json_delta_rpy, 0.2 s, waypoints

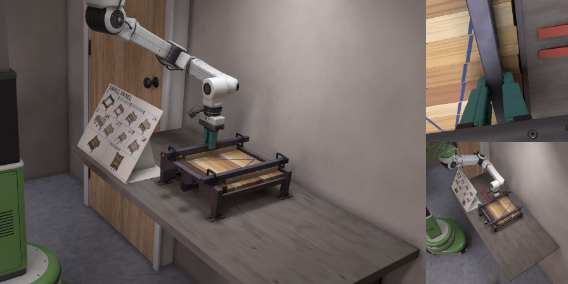R 631 -273 138, 0 0 -100, 0 100 0, 20. Base. Camera -550 -1696 842, 60 72 -35, 78 -62 8

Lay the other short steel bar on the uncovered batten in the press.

{"arm": {"position": {"x": -8.5, "y": 0.3, "z": -4.3}, "rotation": {"roll": 0.0, "pitch": 0.0, "yaw": 0.1}, "grip": 0.37}, "base": {"forward": -0.1, "left": 0.2, "turn_left": 0.0}}
